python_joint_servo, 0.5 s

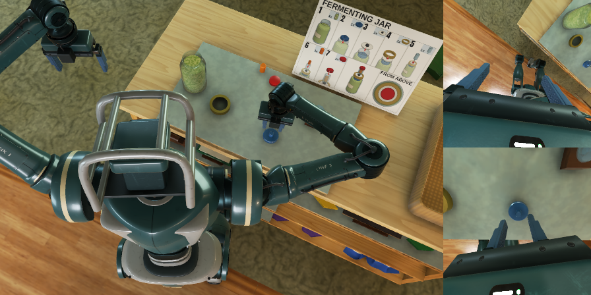R joints 110 78 -119 127 -92 80 -121, 346 -321 91, 1 1 -100, -20 -98 -1, 44. L joints -21 137 56 100 138 -102 47, 352 222 418, 0 0 -100, 0 -100 0, 110. Torso joints 376. Base. Camera -239 -152 1292, 39 0 -92, 2 -100 0
right.servo_j([1.922, 1.358, -2.071, 2.211, -1.610, 1.391, -2.104])
right.gripper.move(0.044)
left.servo_j([-0.363, 2.396, 0.980, 1.746, 2.417, -1.775, 0.827])
left.gripper.move(0.110)
torso.move(0.376)
base.move(0.000, 0.000, 0.000)

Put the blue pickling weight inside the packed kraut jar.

right.servo_j([1.892, 1.364, -2.085, 2.209, -1.643, 1.362, -2.108])
